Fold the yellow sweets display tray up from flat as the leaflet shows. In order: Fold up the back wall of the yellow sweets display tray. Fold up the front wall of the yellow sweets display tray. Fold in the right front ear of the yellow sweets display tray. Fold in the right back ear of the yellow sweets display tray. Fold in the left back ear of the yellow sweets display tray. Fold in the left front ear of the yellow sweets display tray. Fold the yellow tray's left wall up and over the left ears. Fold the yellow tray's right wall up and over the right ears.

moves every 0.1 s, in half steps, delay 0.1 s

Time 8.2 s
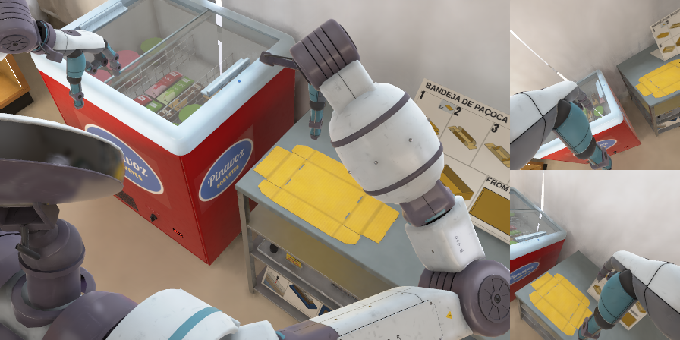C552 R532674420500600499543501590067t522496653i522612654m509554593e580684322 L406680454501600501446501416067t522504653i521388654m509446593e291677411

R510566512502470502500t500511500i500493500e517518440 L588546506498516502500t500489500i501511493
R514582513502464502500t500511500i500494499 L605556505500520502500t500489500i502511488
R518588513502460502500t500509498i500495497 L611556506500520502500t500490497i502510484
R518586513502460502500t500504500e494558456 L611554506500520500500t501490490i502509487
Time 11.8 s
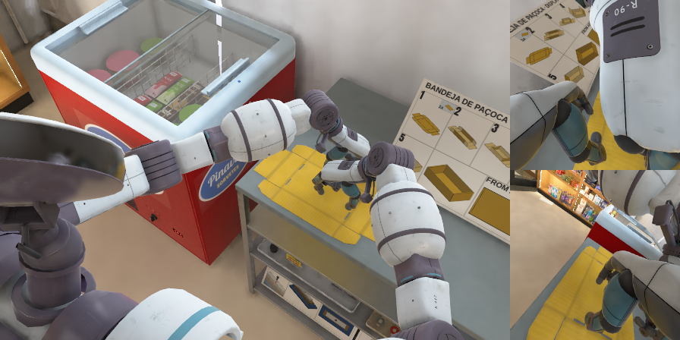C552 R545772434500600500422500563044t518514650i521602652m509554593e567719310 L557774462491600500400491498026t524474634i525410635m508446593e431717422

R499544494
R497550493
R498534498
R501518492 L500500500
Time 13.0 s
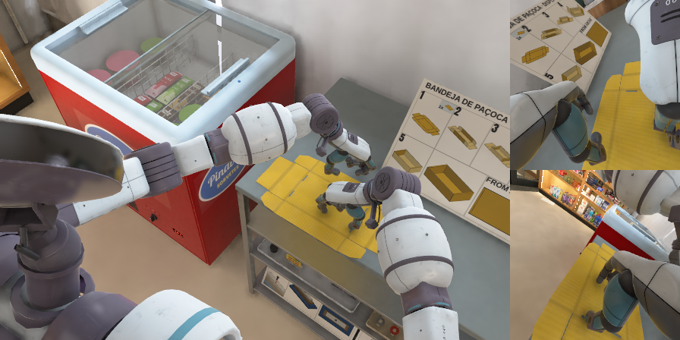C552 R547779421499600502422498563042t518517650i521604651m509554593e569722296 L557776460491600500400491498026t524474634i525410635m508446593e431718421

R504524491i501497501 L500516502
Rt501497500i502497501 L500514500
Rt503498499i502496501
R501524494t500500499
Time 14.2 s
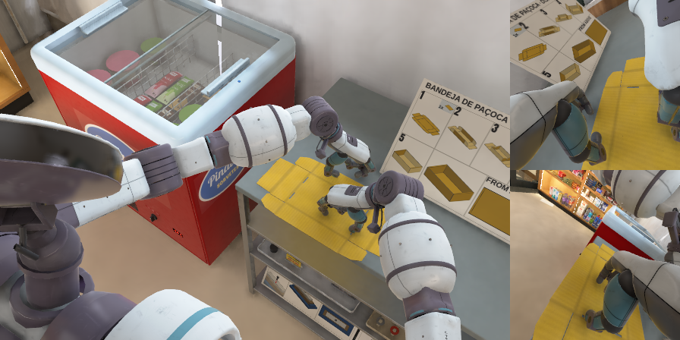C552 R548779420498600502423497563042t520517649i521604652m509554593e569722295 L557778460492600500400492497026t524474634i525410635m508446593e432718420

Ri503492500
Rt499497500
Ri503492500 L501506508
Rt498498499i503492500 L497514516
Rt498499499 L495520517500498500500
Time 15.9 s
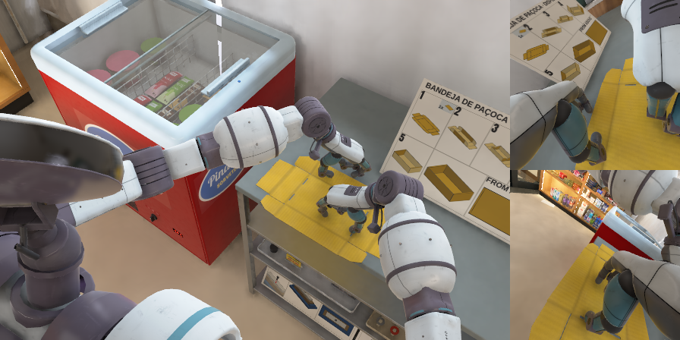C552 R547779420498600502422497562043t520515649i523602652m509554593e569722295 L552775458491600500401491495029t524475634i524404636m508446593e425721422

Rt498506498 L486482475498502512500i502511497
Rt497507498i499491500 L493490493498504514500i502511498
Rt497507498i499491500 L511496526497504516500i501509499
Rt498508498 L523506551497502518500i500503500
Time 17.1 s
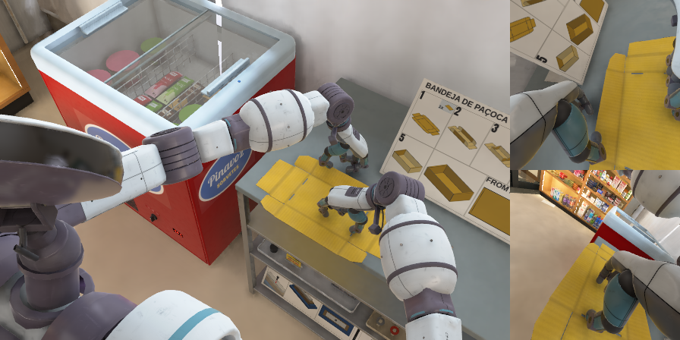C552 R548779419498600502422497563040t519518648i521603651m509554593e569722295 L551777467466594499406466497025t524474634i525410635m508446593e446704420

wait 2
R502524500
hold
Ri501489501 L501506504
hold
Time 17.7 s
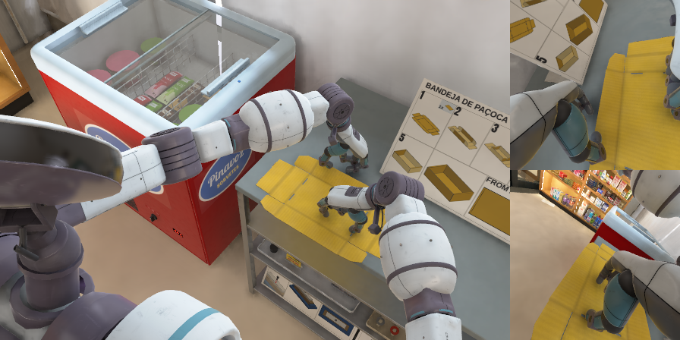C552 R548779419498600502422497563039t519519649i521602651m509554593e569722295 L551777466466594499406466497025t524474634i525410635m508446593e446704420

hold
Rt498507497
Rt498507498
L500506500
L489510492
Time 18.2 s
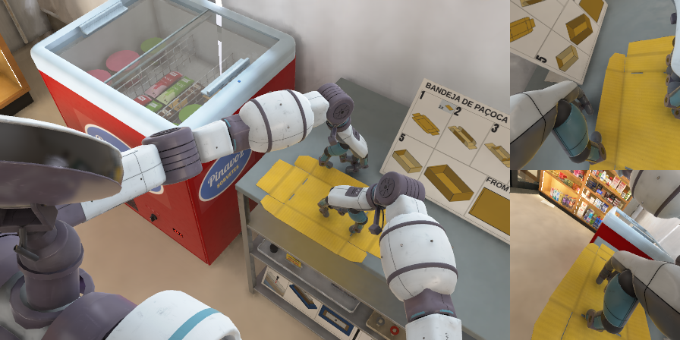C552 R548779419497600502422496563039t519518649i521602652m509554593e569722295 L551778466466594499406466497025t524474634i525410635m508446593e446704420

Ri502489500 L479512484498498500500
L473506481
Rt498506498 L480494478
L480482474499500492500
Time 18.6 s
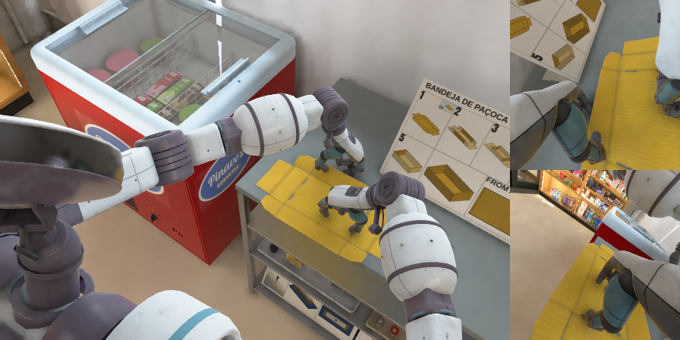C552 R548779419497600502422497563039t519518649i522602652m509554593e569722295 L546777462467594499406467496026t524474634i525410635m508446593e437710423

Rt498506498 L477478469501500482500
Ri501490499 L470482466501500474500
Rt498505498 L466488463499500471500
L465500459498500475500
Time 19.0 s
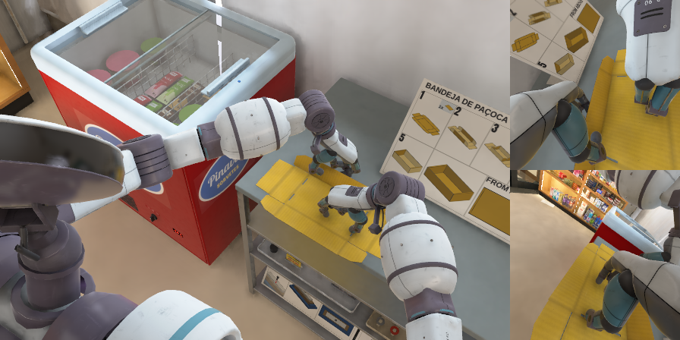C552 R548779419497600502422497563039t519518649i522602652m509554593e569722295 L542773456479598500402479495026t524474634i524408636m508446593e418720426

L467510459498500479500i500503499
L474516465
L479518472499502496500i501504499e462518497
L485518479i501504499
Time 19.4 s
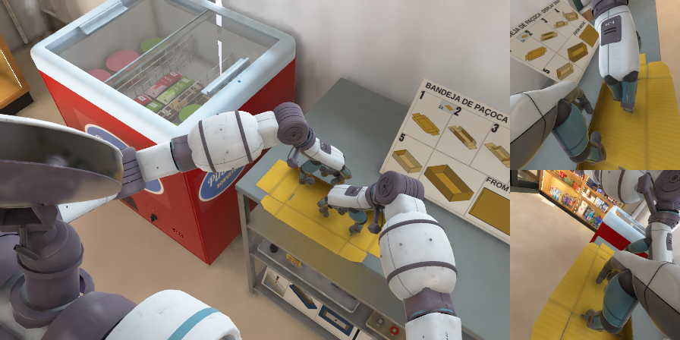C552 R548779419498600502422497563040t519518649i522602651m509554593e569722295 L536774449491600500400492495026t524474634i524408635m508446593e405727425

Ri501490500 L489522484
L492522488
L497520493i501505500
L505514505
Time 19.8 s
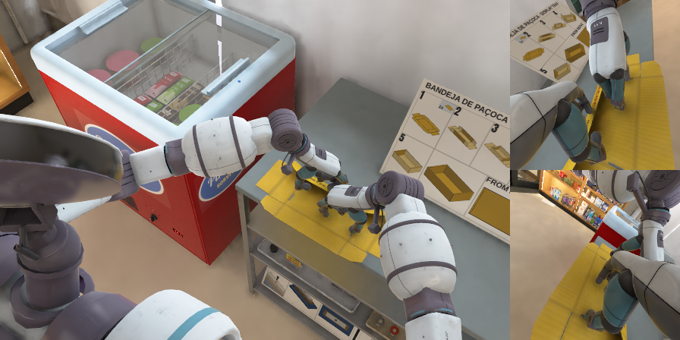C552 R548779419498600502422497563040t519518649i522602651m509554593e569722295 L534775447493600500400493495027t524474634i524407634m508446593e403728425

L515506517i501506500
L527494533499502508500
L534484547499502514500i500502501
Ri501490501 L538476550499500518500
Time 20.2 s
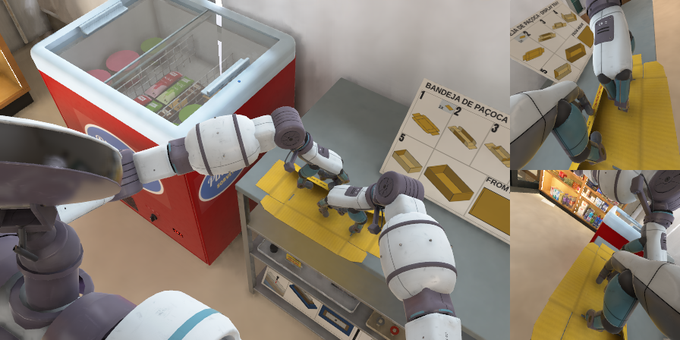C552 R548779419498600502422497563040t519518649i521602651m509554593e569722295 L539774452489599499401489496024t524474634i525413634m508446593e410724426

R502522498 L533476541499500516500i499499501
R502508498e505490505 L520472524500500500500i499498501
R500490500t498505499 L503468507501500482500i500497500
R500478500495502495500 L484478489501500482500
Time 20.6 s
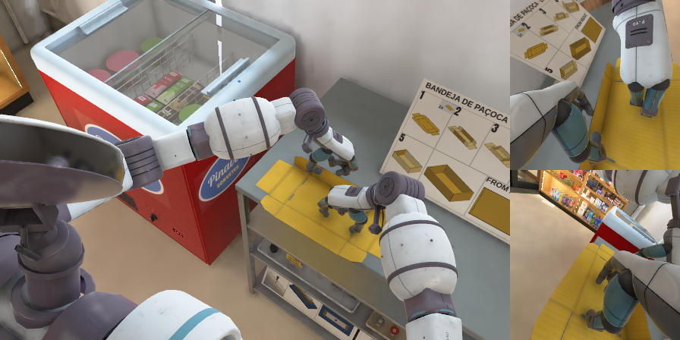C552 R548778419498600501422497563034t518521648i522596652m509554593e570721295 L543768457487599499401487496025t524473634i525411636m508446593e416719427

R496468499498506498500t502496503i500500497 L474490475502502490500
R497468491504514503500t504491504i500503492 L470498464501508496500t500504502i499496502
R495478485507524507500t504491503i502501486 L468506462500514498500t499507508i498493508
R491490482508532510500t502494502i502496486 L476510475498524498500t497510513i498493511
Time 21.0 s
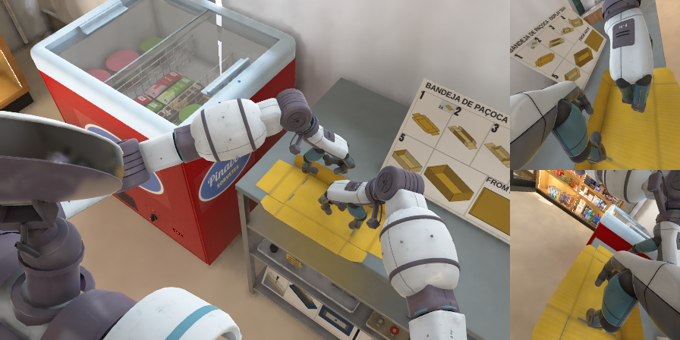C552 R547772418497600503428496570039t521515652i523594644m509554593e572719290 L537766451492600501400492501030t524477636i524407638m508446593e407723427

R487500483510536510500t501503499i499501502 L487512492499532496500t495509514i497491513
R487504483514538511500t501517494i500494503m500500497 L491516504497536495500t497505509
R489506482515538509500t500502497i500499497m499500500 L493516505497536495500t498502504e505490507
R489504482515538509500t501500491i501500492m500500501 L493514503496536497500t500502501
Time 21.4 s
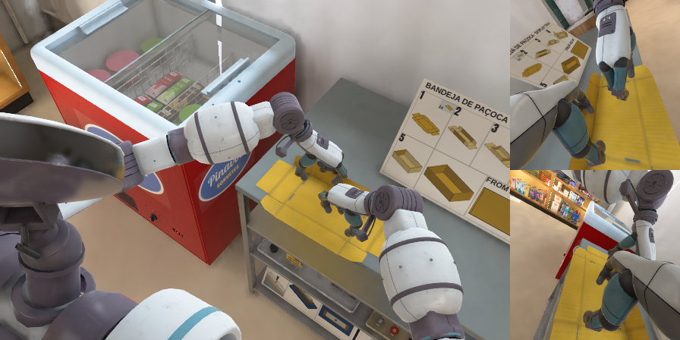C552 R545772416493599511446487583030t522523649i523591643m509555591e571721277 L535769450495600501402495521044t520486650i521398651m508446593e406723428

R485504481517536507500t502498488i501503494 L493512503498536498500t500501500
R485504481517538507500t502504488i500500498 L493512503497536495500t502499499
R485506481517538507500t501503491 L493514503497536495500t501499500
R485504481517538505500t501504495 L493520503496534497500t500500501
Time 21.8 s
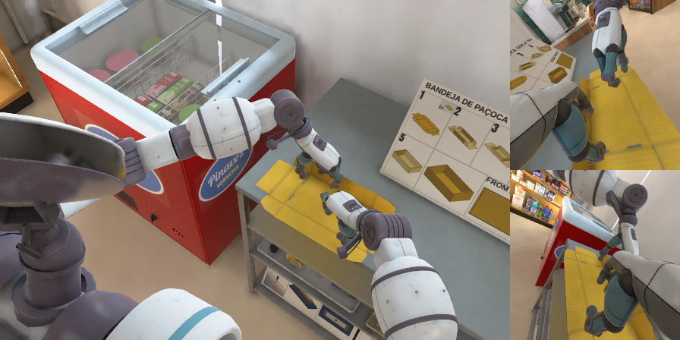C552 R542772413492597523471475592030t524523637i525591635m509554593e568724263 L534771451499600501411498545043t521485650i521398651m508446593e409721428

R483504483518536503500t500503501i501496499m500500499 L493526503498530498500
R481504482516536501500t501510500i502489497m500500496 L496530501498520500500t499501500
R481506482516538499500t500500499i500501500m499500500 L498532502498510500500
R483504483516540499500t500499498m500500501 L500534500
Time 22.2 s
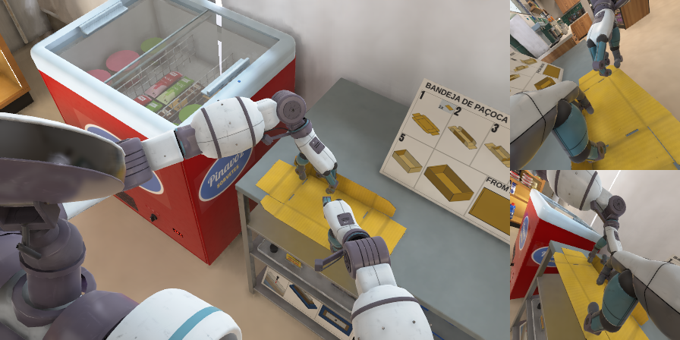C552 R539772410497593536495464593020t524529635i526584633m509555591e555736253 L533776451500600500420500560044t520486651i521398651m508446593e413721427

R482506485517538497500 L498536500
R484508485517538497500 L498530500t501500500
R486516487515536497500 Lt502499500
R493522493509526496500 Lt502499500i501500501
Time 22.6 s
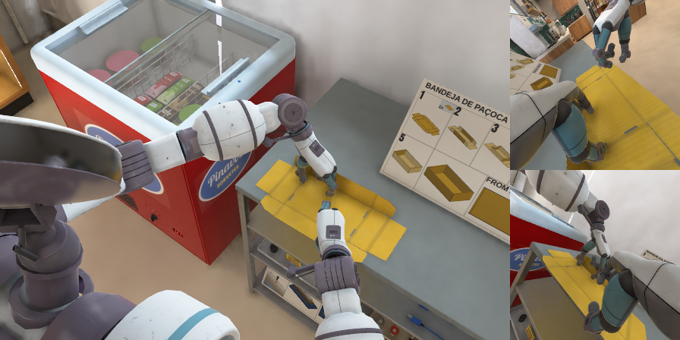C552 R536772406508588546518453587026t524526633i525590635m509555593e528755246 L533778451501600501421500561044t520486650i521398651m508446593e414721427

R496524497505516495500 Lt501499500
L498530500
R502510502500504498500
Lt501499499
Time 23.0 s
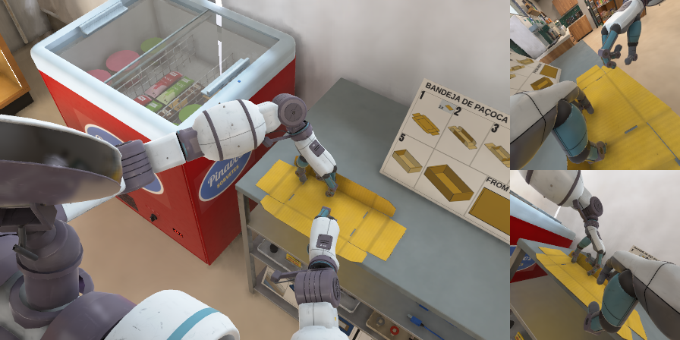C552 R535775405515586548526450582026t524526633i525590635m509555593e517760245 L533778451501600500421500561044t520486650i521398651m508446593e413722427

Lt501498498
Lt500496498i500500501
Lt498494498
Lt497493498
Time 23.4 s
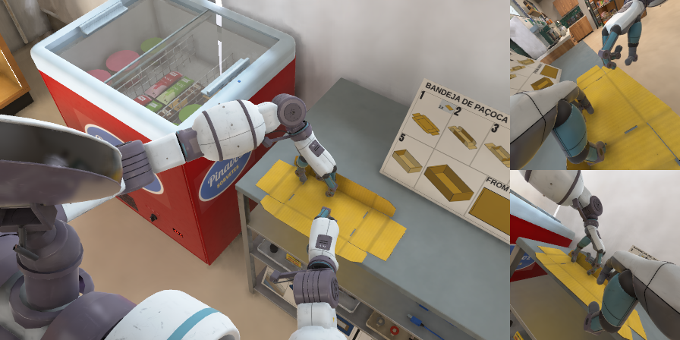C552 R535776405515586548526450582026t524526633i525590635m509555593e516761246 L533778451502600499421502561042t520485649i521398651m508446593e413722426

R503504505 Lt497493498
R505504505 Lt497492498
Lt497492498i501501501
Lt497492498
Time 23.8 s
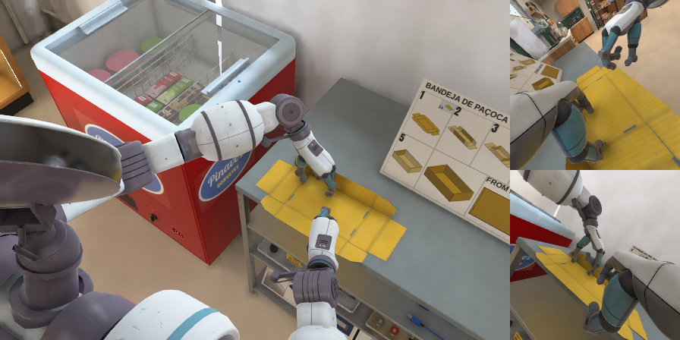C552 R535776406515586548526450582026t524526633i525590635m509555593e516761246 L533778452502600499420502560041t519482648i521396651m508446593e413722426

Li502503502
hold
R504514501 Lt501499500i502503501
R504532499 L498530500503502507500t503509503
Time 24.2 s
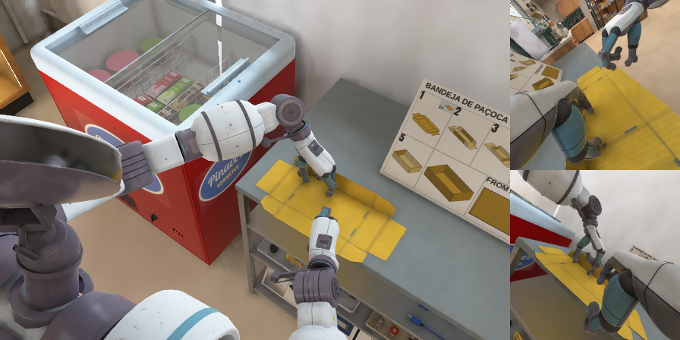C552 R536776406515586548526450582026t524526633i525590635m509555593e516761246 L534778451503600498420503560032t516475646i522400652m508446593e413722426

R506544501 Lt503510504i501498501
R509542508 Lt500508503
R514530515 Lt500509502i501497501
R516516523 Lt501510502i501496501
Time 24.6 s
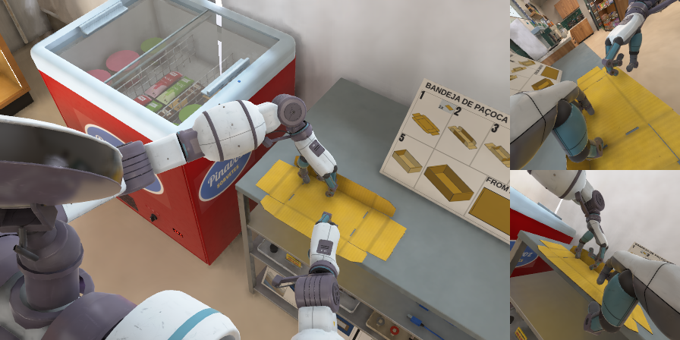C552 R537784406515586548526450582026t524526633i525590635m509555593e515761246 L534778451502600499421502561034t519478649i522401652m508446593e414722426

R516498523498500502500 Lt501512501i500495500
R511480518 Lt501513501i500494500
R511470516491500503500 Lt502513500i500494500
R514466523483500505500 Lt502510500i501493501
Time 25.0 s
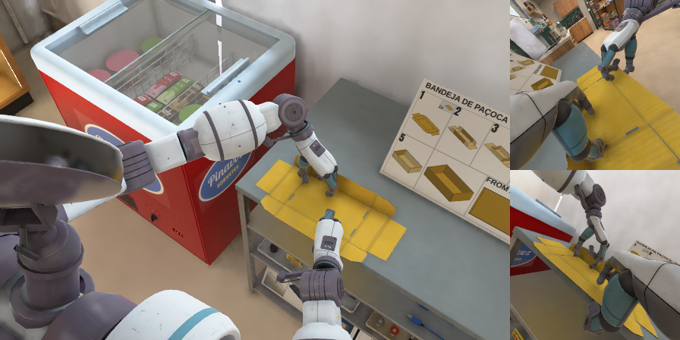C552 R539782409515587547526451583027t524525634i525590635m509555593e519761250 L534778451502600499421502561040t519483650i522400651m508446593e414722426

R521466530474500508500 Lt502506500i501493501
R524468535470498509500t500501499 Lt503505499i501492501
R528472538472498509500 Lt500504499
R531478540479500506500t500502499 Lt497502498i500492501
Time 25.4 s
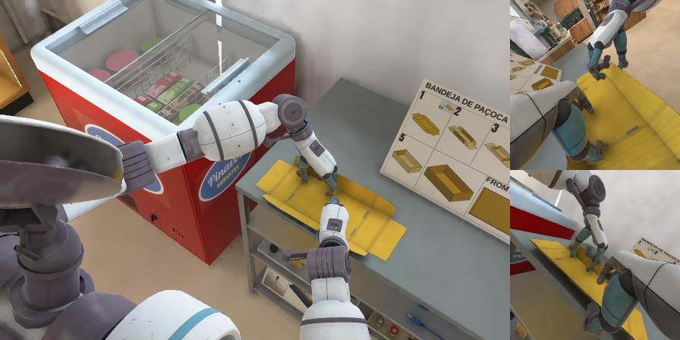C552 R543775415510595530528468591027t525525634i525590635m509555593e532757263 L534778451502600499421503561041t520484648i522399651m508446593e414722426

R531488544485500505500t499502499 Lt496499498
R531500544487500504500 L496528499t497497498
R531508542489500504500 Lt499497499
R528512536 Lt504501503
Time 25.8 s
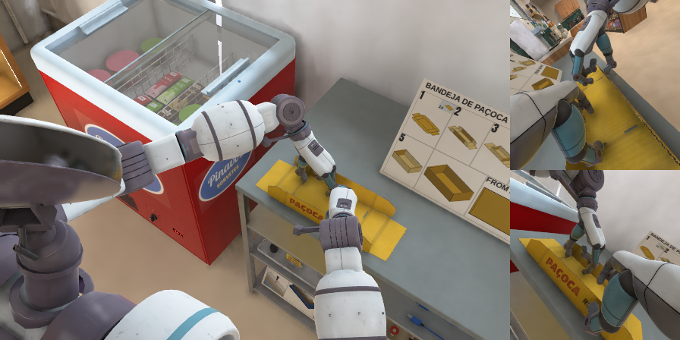C552 R548774421507597522529477593026t525526633i525590635m509555593e538754276 L533778452503600498421503561041t517482646i521397651m508446593e413722426

R521516528
R517518519498500500500
R514520515t499501500 Lt502503502i500494501
R512518512t498501500 Lt503504502
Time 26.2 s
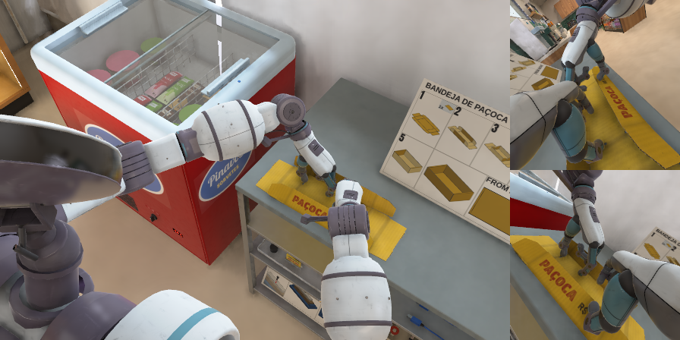C552 R551776426506598520529479593026t525526632i525590635m509555593e539754280 L534778452502600499421502561039t518482649i521398651m508446593e414722426

R510518512 Lt504505501
Rt498501501 Lt504507501
Lt504506500i501495501
hold
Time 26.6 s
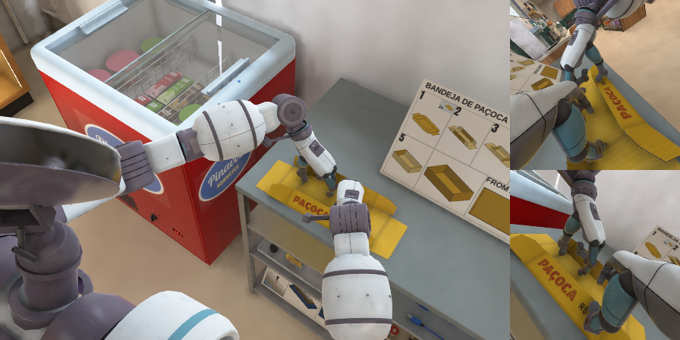C552 R552777426506598519529480593025t524527632i525590635m509555593e539754281 L534778451502600500421502561041t519483649i521397652m508446593e414722426

Rt498500502 Lt504504500
Lt502502500i502496501
Lt502501500
Rt499500502 Lt502500500
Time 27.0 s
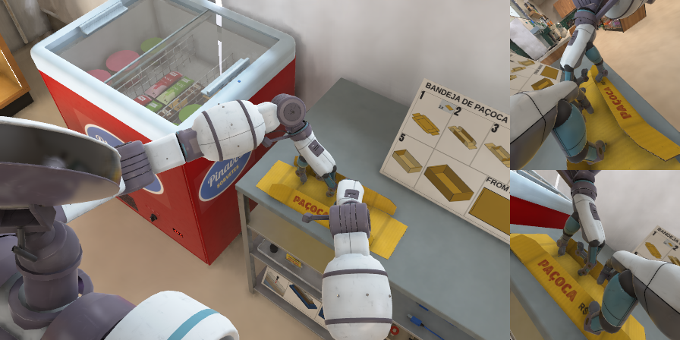C552 R552776426506598519529480593026t524526632i525590635m509555593e539754281 L534778451502600499421502561043t520484648i521396652m508446593e413722426

R510516512502496500500 Lt503499499
R515518517502494500500t499500502 Lt501497499i502497501
Lt502497499
R510518510 Lt498496499i502499501
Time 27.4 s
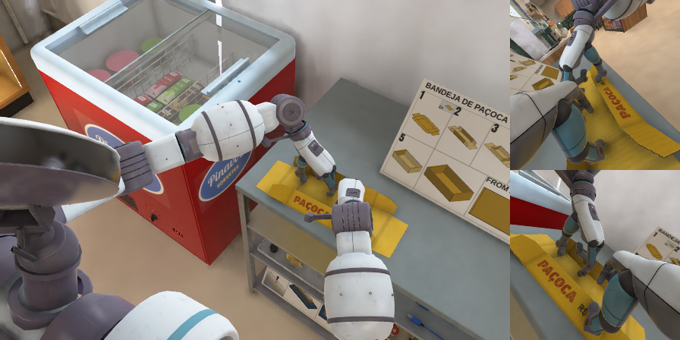C552 R553776427506598520527479594027t524525633i525590635m509555593e540753281 L533778451503600499421503561041t522482648i521395652m508446593e413722426

R500510498 Lt500501501
R492500488t499502502 Lt500504503i503500501
R485492479 Lt501505503
R483488472504500499500e502498466 Lt498504502
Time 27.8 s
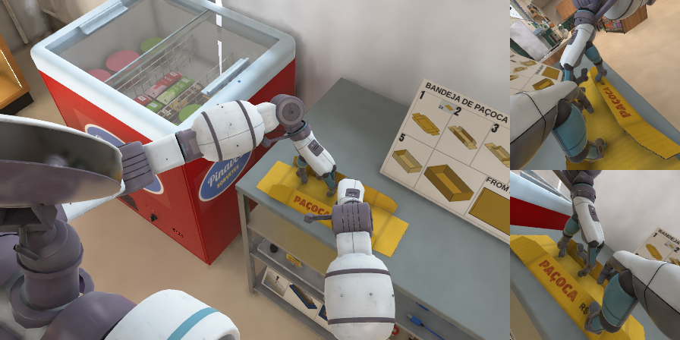C552 R551775424506598520527479594025t523527635i525590635m509555593e540753279 L534778451503600498421503561039t522481649i522397652m508446593e413722426

R481488470506500499500e497500459 Lt497506501i502500501
R479494470508500499500t500499500 Lt496507501
R480500474508500499500 Lt496508500
R482506474507500497500t501499499 Lt496509500i501499500
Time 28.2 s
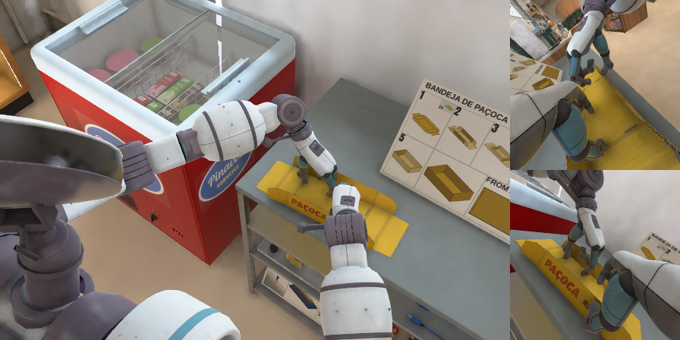C552 R547773419507597525527474593025t523527635i525590635m509555593e538754271 L534778451503600498420503560039t521481650i522398652m508446593e413722426

R485508479505498497500 Li501499500
R487508479504500499500t501500499 Lt496507499
R487506479508500499500 Lt497505499
R485500479508500499500
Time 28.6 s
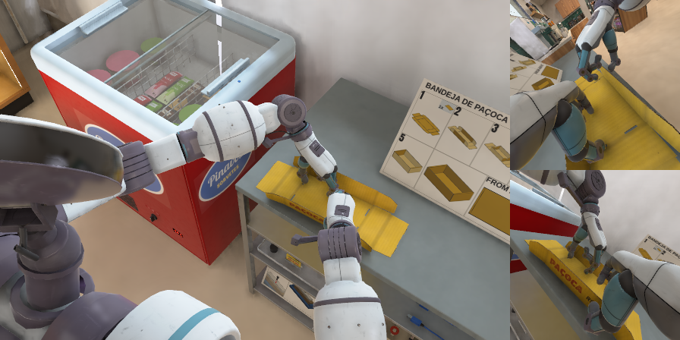C552 R543773414509595530526468591026t524526634i525590635m509555593e535755264 L534778451503600498420503561041t519483648i521397651m508446593e413722426

R488488486494500501500 Lt499503499
R493478493481500505500 Lt499502499
R498482502481500505500 Lt499501499i502500502
R500496502 Lt499499498
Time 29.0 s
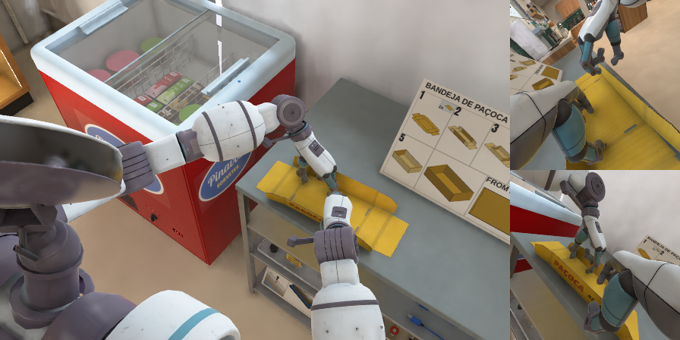C552 R542770412507597523527476593026t524526634i525590635m509555593e538753265 L534778451503600498421503561041t519483647i521396651m508446593e413722426

Li502501502
Lt502500500
Lt503502503i502502501
R502488502 Li502502501
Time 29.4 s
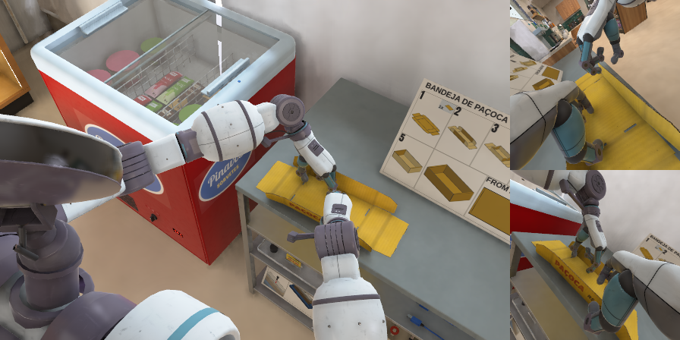C552 R542770412507597522527477594026t524526634i525590635m509555593e538753266 L534778451503600498421504561041t520482648i521397652m508446593e413722426

R502464502 Lt502502503i502502501
R506444499498496502500t500496501i499503502 Lt500503502i502502501
R511442494496488501500t499493507i498506507 Lt500504501
R520456489494480501500t497490513i497508512 Lt500506501
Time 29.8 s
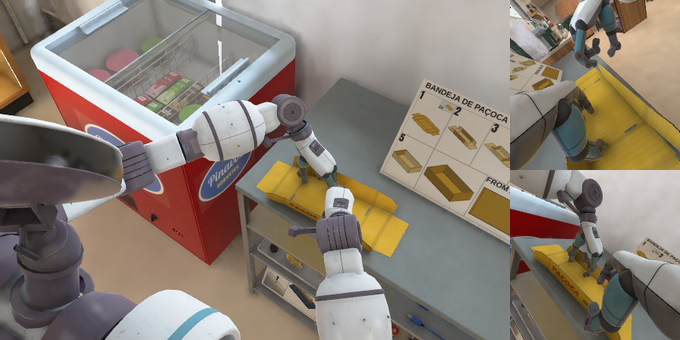C552 R542760411506598521524478595030t524523636i524593637m509555593e543750268 L534778451503600498421503561039t521481649i522397652m508446593e414722426

R528482483489470502500t497491516i497510517 Lt500507501
R534498478487464504500t501490513i499506512 Lt499506500
R537502476485462503500t501490507i500509507
R534502478486464501500t501490503i500511502 Lt499506500
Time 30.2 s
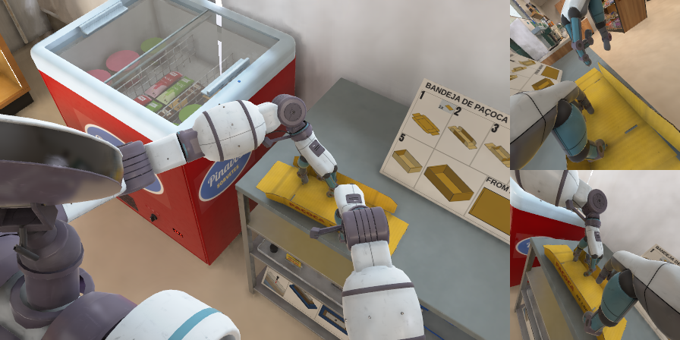C552 R548757406501599514502486599049t523510653i521605654m509555593e556738265 L534778451503600498421503561040t521483649i522398652m508446593e414722426

R533502477486464501500t501488501i500513501 Lt499505500i501501501
R533504477486462499500t501488500i500512500 Lt499504499
R533502477488462500500t499491499 Lt499503499
R533504477486462498500 Lt497502499i501501500
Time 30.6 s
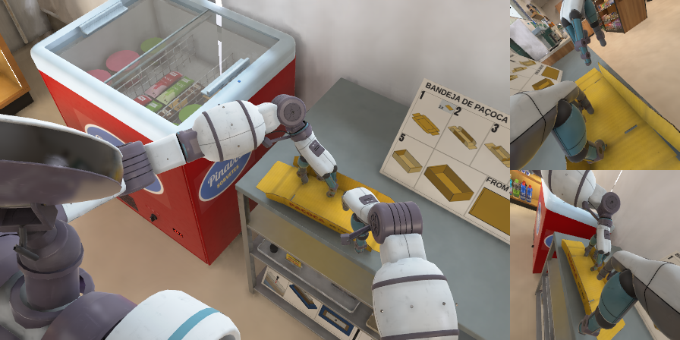C552 R554757400500600504474496596071t523496653i521621655m509555593e565728264 L534778451503600498421504561041t520483648i521398652m508446593e413722426

R534502478486462498500t498498500 Lt498501499
R533502477486462498500 Lt497499499
R533502477487464496500 Lt499498499i502502501
R531502477487464494500 Lt497498499
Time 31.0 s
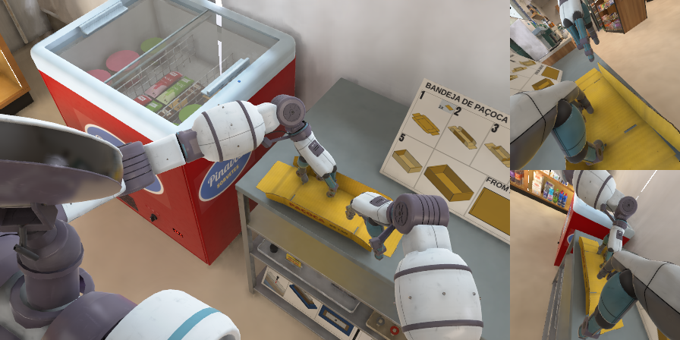C552 R561757395503600496450505586073t522495653i521621655m509555593e570721267 L534778451503600498421504561041t518482647i521397651m508446593e413722426

R531502477489462494500 Lt501502502
R531504477489462494500
R531504477489464492500 Lt504503502
R531504477489464492500 Lt503504502i502503502
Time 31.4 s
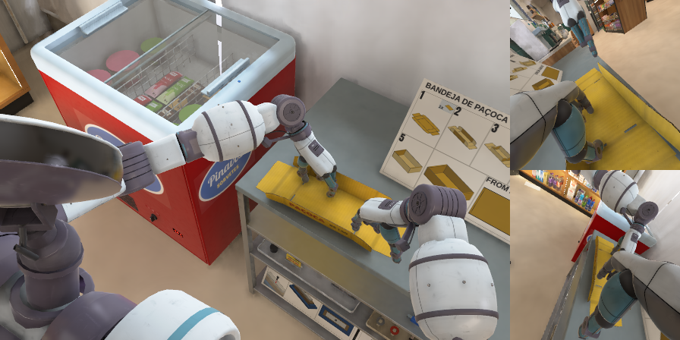C552 R566757390509599492432513572073t522495653i521621655m509555593e573717270 L534778451503600498421503561040t518482648i521397651m508446593e413722426

R531506477490464490500 Lt503504501
R526524482491470492500 Lt504503501
R518558493493482495500
R510578502496492497500 Lt504503500
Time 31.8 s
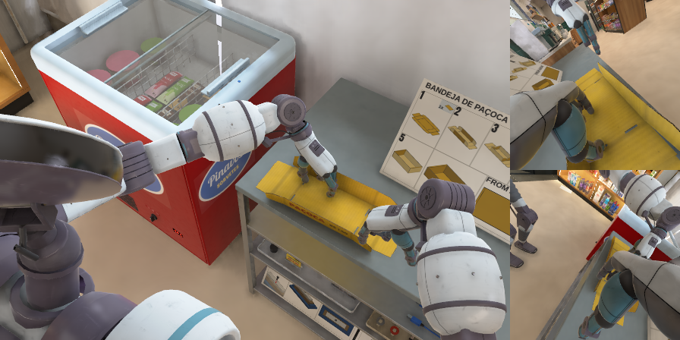C552 R571762386516598489419520556073t522495653i521621655m509555593e574716272 L534778451503600498421504561040t520482649i521398652m508446593e414722426

R505580505 Lt503503499
R514556515 Lt502503499i502502500
R525530529 Lt500502499
R535508545 Lt498500499
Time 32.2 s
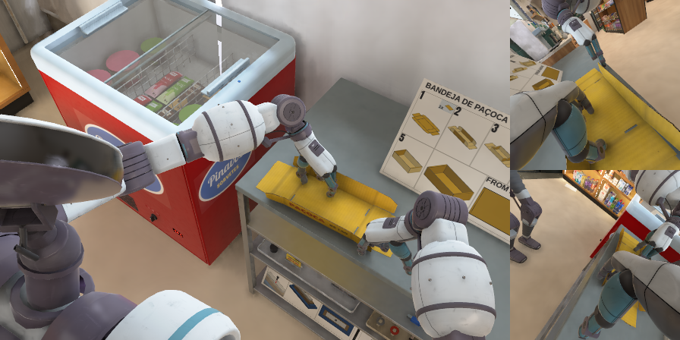C552 R574773389517598489419520555073t522495654i521621655m509555593e572720275 L534778451503600498421504561041t522483648i522397651m508446593e413722426

R533502553 Lt497499499
R522502557 Lt497498499
R509502563 Lt500502501
R493504564 Lt501503502
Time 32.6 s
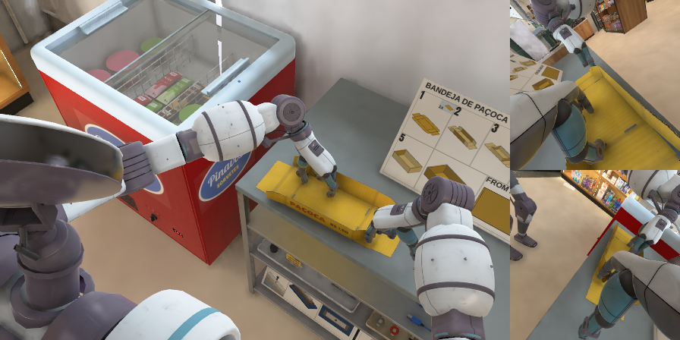C552 R578773401516598489419520555073t522495653i522621655m509555593e571721287 L534778451503600498421504561041t520483648i522397651m508446593e413722426

R477506561 Li501504501
R462506550 Lt500503502
R451508536i500500499 Lt499504502
R447506521 Lt500505501
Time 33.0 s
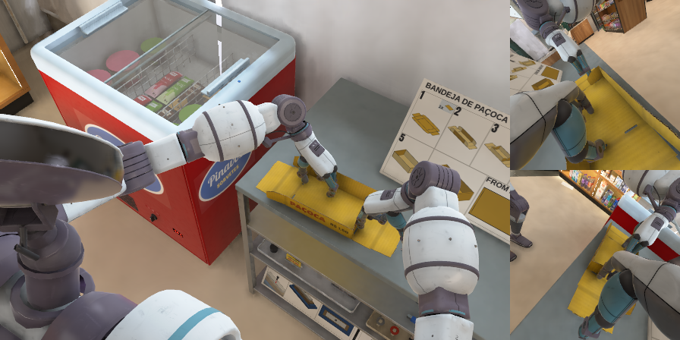C552 R571774409517598488419520555072t522495654i522621655m509555593e568723297 L534778451503600498421503561040t520482649i521398651m508446593e414722426

R450504509
R457504500i499501500 Li502502501
R467502494 Lt501504500
R477504492 Lt501503500
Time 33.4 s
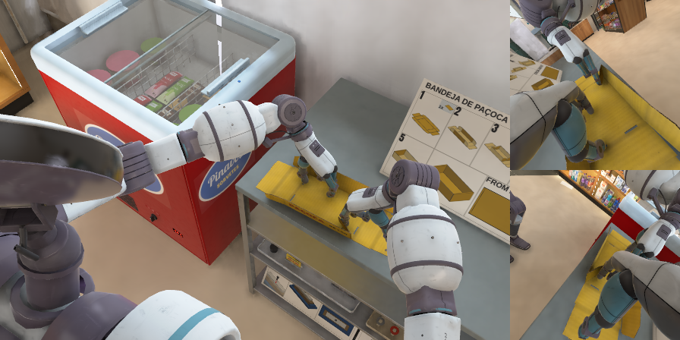C552 R562774409517598489419521555073t521495653i521621654m509555593e567725296 L534778451503600498421503561040t520482649i521398651m508446593e414722426

Lt500503500
R508500503 Lt500503499
R529494509i501500500 Lt500502499i502502502
R545486508 Lt500502499
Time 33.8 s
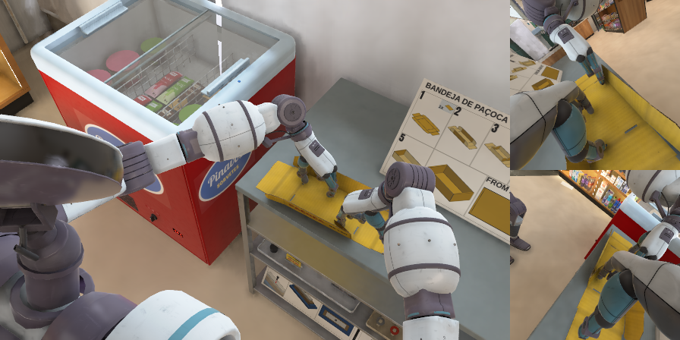C552 R563774409517598489419521555073t521495653i521621654m509555593e567725295 L534778451503600498421504561041t520483648i521398651m508446593e413722426

R555476500 Lt499501499
R553464489 Lt499499499
R544450483 Lt498498499
R528444483 Lt501501501i501503500
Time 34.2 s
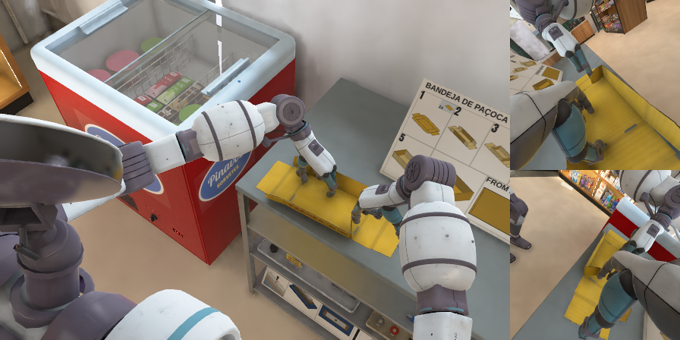C552 R573766407517598489419520555072t521495653i522621654m509555593e570721295 L534778451504600498421504561040t519482647i521397652m508446593e413722426

R514442488 Lt502503502
R509448497498500500500 Lt499503503
R513458508498502500500 Lt500502502
R530476528498508500500 Lt499503501
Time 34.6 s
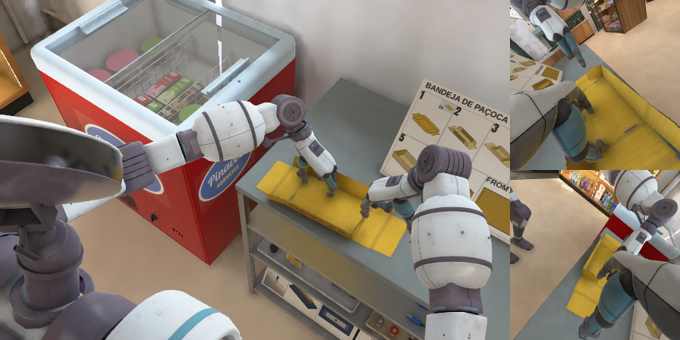C552 R576754406517598489420521556072t521495653i522621654m509555593e573717295 L534778451503600498421503561039t520482649i521398651m508446593e414722426

R552496550498514500500 Lt499505501
R569508567500520500500 Lt499505500
R576514573500522500500e496480568 Li502502501
R577516571500520500500
